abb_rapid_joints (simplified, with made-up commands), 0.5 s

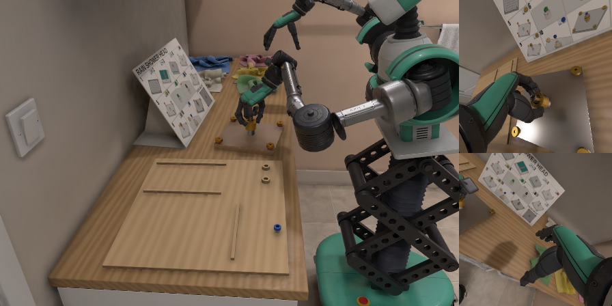R joints 75 99 -35 131 -88 80 -143, 400 -328 239, 0 0 -100, 100 0 0, 96, tips 15 -12 123, 21 106 124, 4 106 125, -13 107 122, -28 104 102. L joints 80 15 -73 103 35 -108 90, 505 -25 70, 0 -1 -100, -95 -32 0, 31, tips 15 -24 124, 24 -71 125, 6 -70 124, -10 -40 65, -21 -39 58. Torso joints 212. Base. Camera 446 1185 625, 10 -87 -49, -100 -10 -3
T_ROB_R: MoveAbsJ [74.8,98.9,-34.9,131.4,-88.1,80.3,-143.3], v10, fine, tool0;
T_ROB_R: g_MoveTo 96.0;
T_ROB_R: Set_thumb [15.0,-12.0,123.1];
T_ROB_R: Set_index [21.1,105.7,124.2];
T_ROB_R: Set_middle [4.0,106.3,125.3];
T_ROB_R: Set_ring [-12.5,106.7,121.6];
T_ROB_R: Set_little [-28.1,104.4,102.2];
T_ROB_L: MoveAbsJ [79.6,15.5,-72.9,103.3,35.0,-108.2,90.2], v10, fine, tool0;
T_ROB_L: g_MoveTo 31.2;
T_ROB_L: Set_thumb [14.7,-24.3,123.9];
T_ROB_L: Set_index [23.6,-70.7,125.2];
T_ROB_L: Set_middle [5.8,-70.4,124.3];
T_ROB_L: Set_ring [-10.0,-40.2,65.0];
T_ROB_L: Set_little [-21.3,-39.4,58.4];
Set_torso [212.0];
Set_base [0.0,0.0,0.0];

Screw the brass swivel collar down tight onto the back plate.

T_ROB_R: MoveAbsJ [74.8,98.9,-34.8,131.4,-88.0,80.3,-143.4], v10, fine, tool0;
T_ROB_L: MoveAbsJ [80.0,26.7,-72.3,109.8,43.7,-85.8,60.8], v100, fine, tool0;
T_ROB_L: g_MoveTo 15.1;
T_ROB_L: Set_thumb [17.0,-46.2,117.8];
T_ROB_L: Set_index [22.2,-60.6,122.7];
T_ROB_L: Set_middle [5.9,-61.3,121.9];
T_ROB_L: Set_ring [-9.9,-40.2,59.7];
T_ROB_L: Set_little [-21.0,-39.8,54.9];
